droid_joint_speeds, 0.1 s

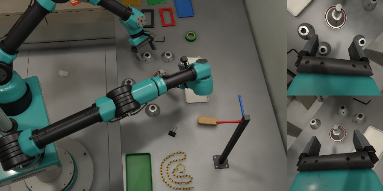R joints -6 73 33 36 95 72, 768 -41 138, -37 78 -51, 91 42 -1, 94. L joints -5 45 90 27 33 93, 694 128 120, 23 -57 -79, -93 -37 0, 86. Camera 329 -843 1581, 16 45 -88, 94 -34 0

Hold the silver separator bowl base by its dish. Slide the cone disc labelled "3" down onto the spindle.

done
